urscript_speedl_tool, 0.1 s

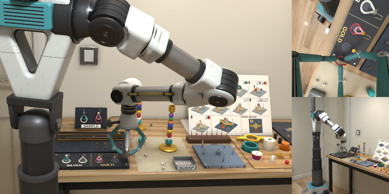R -31 704 1233, 0 100 -4, -4 4 100, 25, tips 0 -18 167, 17 10 167, -17 10 168. Base. Camera 720, 2 33 94, 100 -7 0

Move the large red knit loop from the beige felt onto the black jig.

speedl(in_tool([0.063, 0.004, 0.019, 0.00, -0.01, -0.18]), a=5)
rq_move(240)
set_thumb([0.000, 0.000, 0.000])
set_index([0.000, 0.000, 0.000])
set_middle([0.000, 0.000, 0.000])
set_base([0.000, 0.000, 0.00])
